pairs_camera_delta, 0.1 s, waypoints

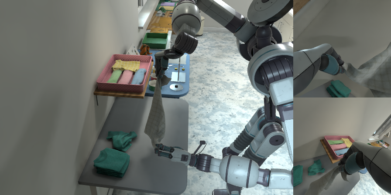R 69 -124 1321, -15 82 55, -50 -54 68, 0, tips 21 49 154, 30 64 155, 6 61 153. L 66 262 1313, -82 -20 53, 52 11 85, 0, tips 17 -54 153, 30 -63 155, 3 -63 156. Base. Camera 1892, -1 -83 -56

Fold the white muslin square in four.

R: position x=+11 y=+4 z=+21 rotation rx=+0.8 ry=+1.7 rz=+0.6 thumb thumb_x=+4 thumb_y=+34 thumb_z=-15 index index_x=-1 index_y=-25 index_z=-12 middle middle_x=+0 middle_y=-8 middle_z=-5 | L: position x=+1 y=-4 z=-22 rotation rx=-7.9 ry=+2.4 rz=+0.5 thumb thumb_x=+9 thumb_y=-34 thumb_z=-15 index index_x=-2 index_y=+21 index_z=-10 middle middle_x=+4 middle_y=+13 middle_z=-7 | base forward=+0 left=+0 turn_left=+0.0
